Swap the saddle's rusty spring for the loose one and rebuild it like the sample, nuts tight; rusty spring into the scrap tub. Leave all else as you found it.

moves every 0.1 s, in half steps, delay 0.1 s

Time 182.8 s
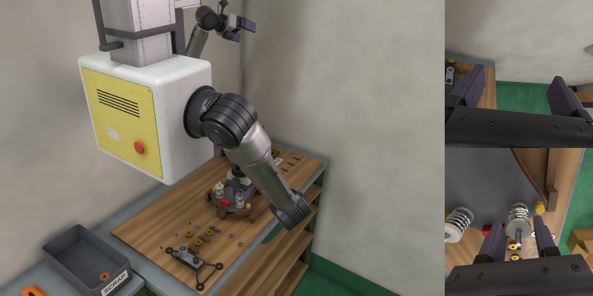C530 R518713517500600500586500450042e552666442 L525571597583539540556451433094e448625572

R498446500500500500521e515488509
R488430498500498500500
R478420496500492500500
R469424494500486502500e509488528
R467436494498482500500e522476536
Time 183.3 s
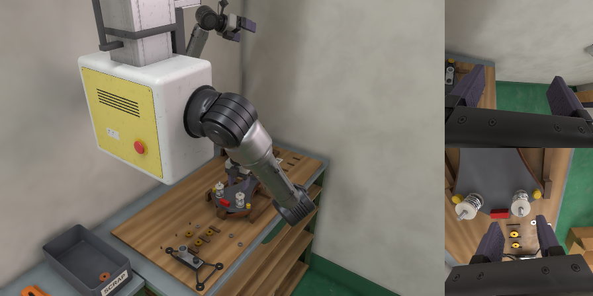C530 R515698516500600501588500452054e554663445 L525571597583539540556451433094e448625572

R474454495498484500500e526472535
R484470497500488500500e520478526
R492488497e510490512
R496496497
hold
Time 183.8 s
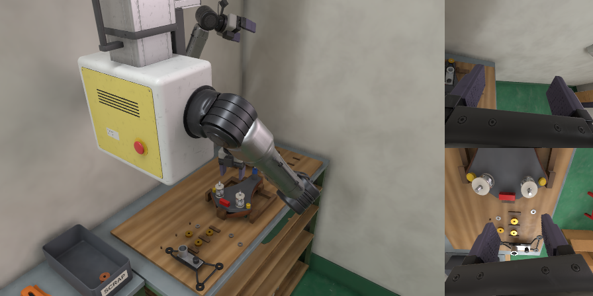C530 R510687515500600500593500462063e559658452 L525571597583539540556451433094e448626572

R500500502
R498502500500498500500
R492506488500490500500e512490502
R484512475500478500500e524482500
R476522455500468500500e520488489
R466530439500464500500e511500475
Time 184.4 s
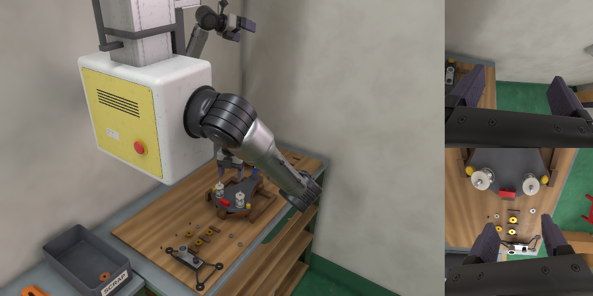C530 R508688513500600500595500469063e561656452 L525571597583539540556451433094e448625572

R458536427498462500500
R457536425498460500500
R455536423500460502500
R455536423500460502500
R455538423500460500500
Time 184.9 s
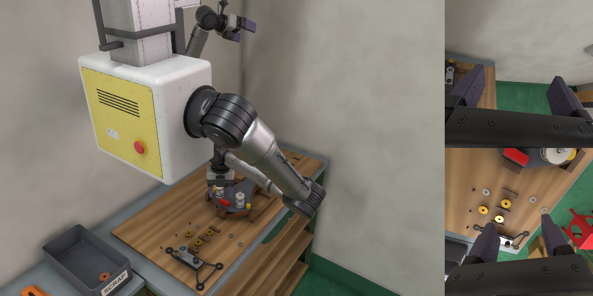C530 R498696495500600500600500503063e562658445 L525571597583539540556451433094e448625572

R455536425500460500500
R455538423500460500500
R457538423500462500500e489510484
R455540423500462500500
R456540427500460500500
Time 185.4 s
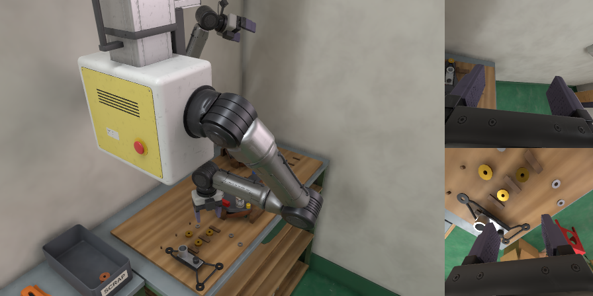C530 R486706475500600500593500537063e559661438 L525571597583539540556451433094e448625572

R456542427498460500500e478518476
R460542430498460500500e476518477
R464542439500460500500
R472540452500462500500
R483534471500466502500
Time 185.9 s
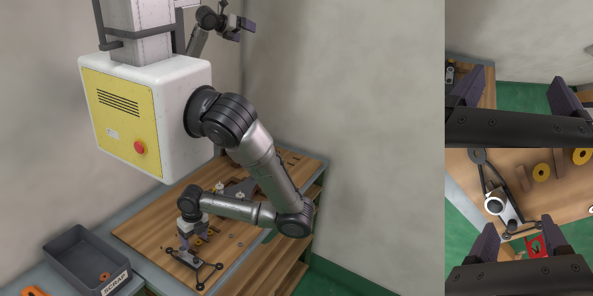C530 R476717457500600500574500568063e554665434 L525571597583539540556451433094e448625572

R491526482500472502500
R497516493500484500500
R498508498
hold
hold
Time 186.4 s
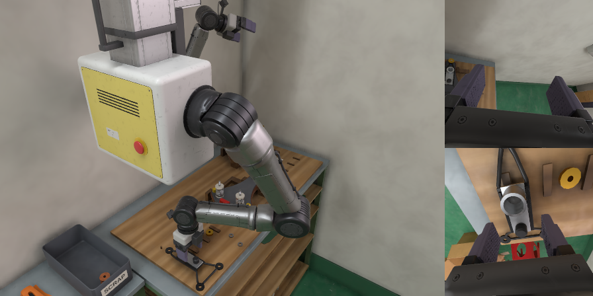C530 R473723452500600500559500581063e552666435 L525571597583539540556451433094e448625572

R500500500
hold
R500502500
R500508500
R500518500
R500530500
R500538500
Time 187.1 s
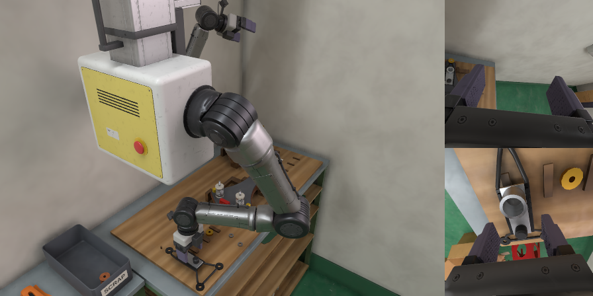C530 R473725452500600500559500581063e552666435 L525571597583539540556451433094e448625572

R500542500
R498540500e493504505
R500530500e495504505
R500518502
R500508500
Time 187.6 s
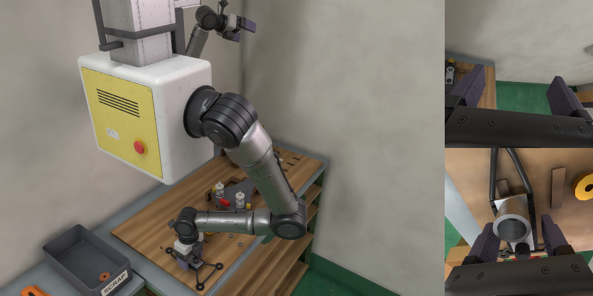C530 R473735452500600500559500581063e550667435 L525571597583539540556451433094e448625572

hold
hold
R500500500500500500474
hold
hold
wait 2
